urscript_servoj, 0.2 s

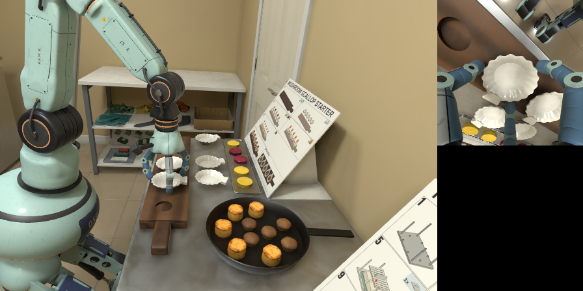R joints 12 -6 133 3 42 -118, 284 -61 46, 0 0 -100, -24 97 0, 86, tips 0 -51 147, 44 26 147, -45 26 147. Torso joints 172. Base. Camera 385 -740 466, 5 91 -42, 100 -2 7
servoj([0.2054, -0.1085, 2.3245, 0.0552, 0.7392, -2.0578])
rq_move(100)
set_thumb([0.000, -0.051, 0.147])
set_index([0.044, 0.026, 0.147])
set_middle([-0.045, 0.026, 0.147])
set_torso([0.172])
set_base([0.000, 0.000, 0.0000])

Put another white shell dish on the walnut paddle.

rq_move(91)
set_thumb([0.000, -0.054, 0.147])
set_index([0.046, 0.026, 0.147])
set_middle([-0.047, 0.026, 0.147])
